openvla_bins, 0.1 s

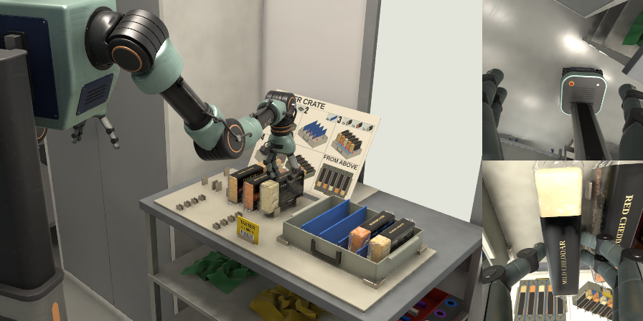R 124 50 1714, 7 88 46, -72 -28 63, 34, tips 0 -25 145, 12 26 146, -12 25 146. L -464 -61 1849, -1 92 39, 93 15 -33, 126, tips 0 75 145, 12 -74 147, -12 -74 147. Base. Camera 843, 1 -92 -40

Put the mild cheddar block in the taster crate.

134 118 115 128 128 128 38 128 128 128 128 128 128 128 127 128 128 128 128 128 128 128 255 128 128 128 128 128 128 128 128 128 128 128 128
